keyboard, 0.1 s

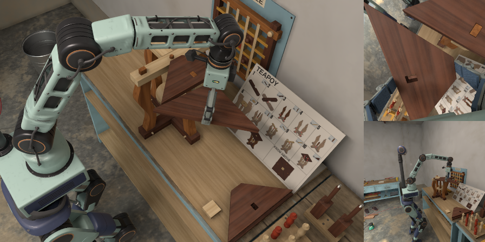R 92 853 686, -9 100 -1, 15 3 99, 134. Base. Camera 1247, 1 81 59, 100 -1 0

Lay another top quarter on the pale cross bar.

> a18 r12 w17 e5 x9
